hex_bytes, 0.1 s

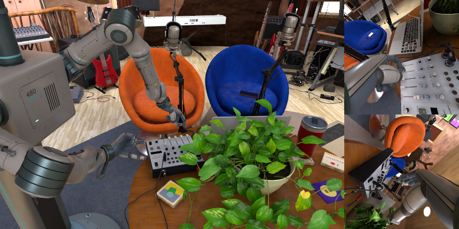R -118 631 755, 98 18 11, -12 3 99, 93, tips 15 -10 122, 24 104 119, 6 105 123, -8 31 78, -18 32 70. L 10 666 946, -6 97 -24, -79 -20 -58, 0, tips 32 -78 95, 29 -110 115, 6 -29 74, -8 -26 69, -19 -29 64. Camera 797, 0 53 85, 100 0 0

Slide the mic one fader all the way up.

8008008008008008000008008008008008008008008008008008008008008008007CB799846825840725FFF800800800800800800800800800800800800800800800
